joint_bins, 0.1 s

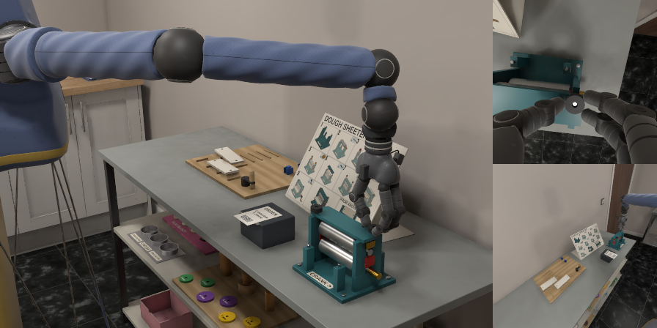R joints 100 54 -114 45 -83 15 152, 837 -812 175, -1 0 -100, 32 -95 -1, 25, tips 0 -26 176, 15 21 177, -15 21 178. Torso joints 750. Base. Camera 195 -2004 812, 26 90 -34, 96 -28 -3

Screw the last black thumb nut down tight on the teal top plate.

132 127 119 130 131 134 93 48 128 128 128 128 129 128 128 130 128 127 128 128 128
